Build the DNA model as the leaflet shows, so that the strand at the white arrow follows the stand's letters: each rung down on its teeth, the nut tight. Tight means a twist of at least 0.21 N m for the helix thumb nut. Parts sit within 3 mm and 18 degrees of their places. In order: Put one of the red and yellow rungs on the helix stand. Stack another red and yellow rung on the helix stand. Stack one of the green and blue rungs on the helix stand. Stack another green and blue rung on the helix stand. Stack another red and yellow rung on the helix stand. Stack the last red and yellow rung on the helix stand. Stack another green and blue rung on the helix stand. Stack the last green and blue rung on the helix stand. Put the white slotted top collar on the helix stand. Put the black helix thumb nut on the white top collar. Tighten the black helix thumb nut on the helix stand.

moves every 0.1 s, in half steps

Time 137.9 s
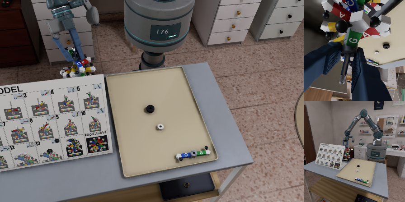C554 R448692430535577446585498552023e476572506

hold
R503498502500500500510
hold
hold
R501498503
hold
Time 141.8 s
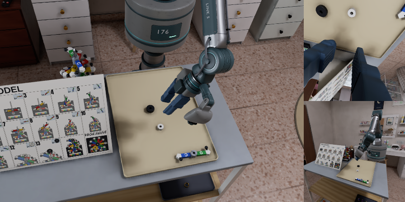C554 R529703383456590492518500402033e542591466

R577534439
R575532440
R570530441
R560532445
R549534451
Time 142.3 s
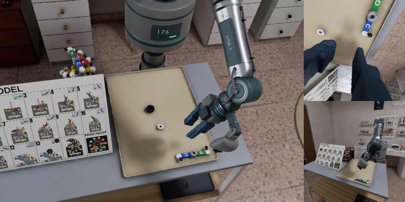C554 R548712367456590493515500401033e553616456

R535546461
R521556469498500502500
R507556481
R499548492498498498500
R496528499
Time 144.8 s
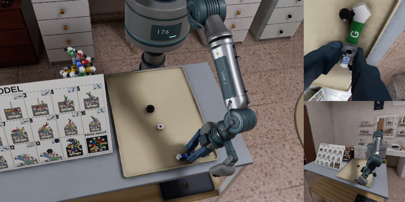C554 R551739360457590492517500402023e555646450

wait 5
R495498505
hold
hold
hold
R497478504
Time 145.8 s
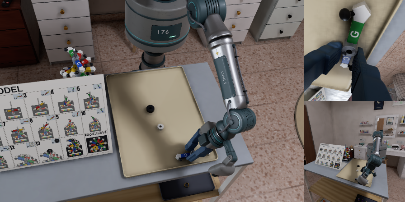C554 R551739360457590492517500402023e555645450

R495456505
R488432512500504500500
R476420522500508500500
R455418535500516500500
R436426549500522500500
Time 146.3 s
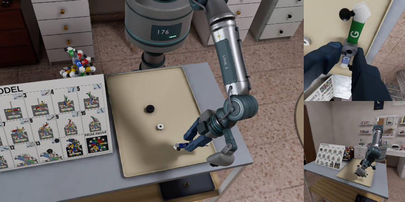C554 R547725363456590494514499401023e552626452

R423438557500526500500
R417446560502530500500
R416450562504532500500
R418450563504532498500
R419448563502530500500
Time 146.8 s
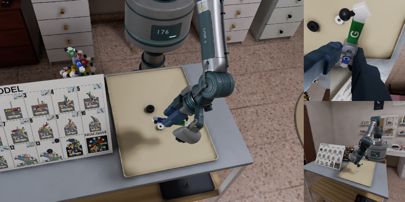C554 R525709379457590506485500401023e540604458

R418448562500530500500
R418450559500528502500
R415450557500524502500
R418450559503518501500
R420448560502510499500
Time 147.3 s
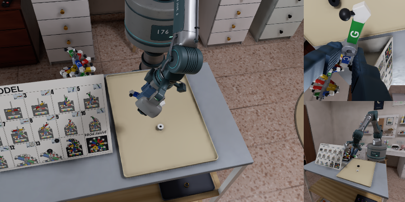C554 R502696395460590516463500407023e528588467

R420448559502504499500
R418448559
R418450559
R420450558
R420448558
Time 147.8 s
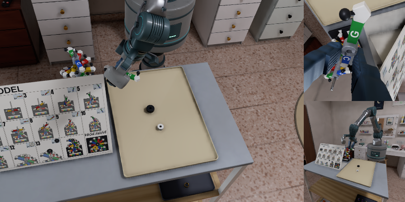C554 R480683410461590517462501408023e517574480

R420448558
R420452558501502502500
R418456559
R415466561
R416478563
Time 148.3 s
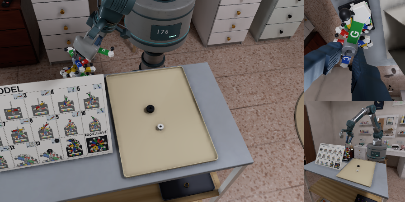C554 R460672424460590517461500408023e509565493

R422490558
R434498549
R452502535
R469502524
R483502516
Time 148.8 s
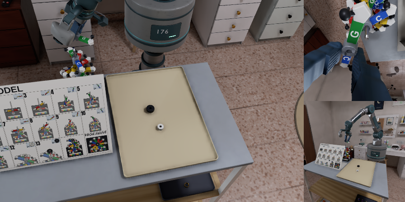C554 R441671437460590517461501408023e503563499

R492502512
R497500508
R498498505
hold
hold
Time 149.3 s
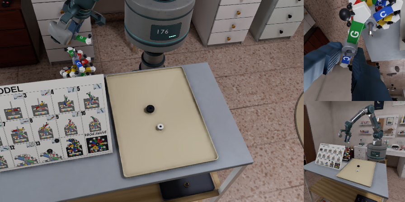C554 R440672438460590518461501408023e502563499

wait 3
R505498502
hold
hold
R501496502
hold
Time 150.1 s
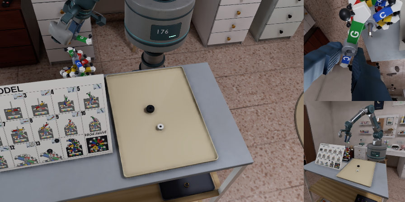C554 R440672438460590518461501408023e502563499

R502498499
R501500487498500501500
R498502473
R497504467498500501500
R498508470
